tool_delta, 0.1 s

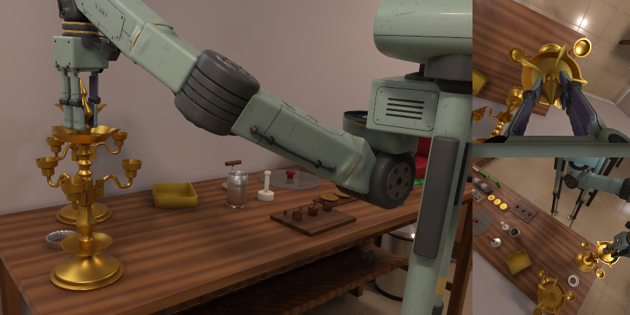R -278 148 827, 0 100 0, -50 0 -87, 29. Base. Camera 467, 1 24 97, 100 -6 0

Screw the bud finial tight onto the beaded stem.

R500500500500500502488 B500500500
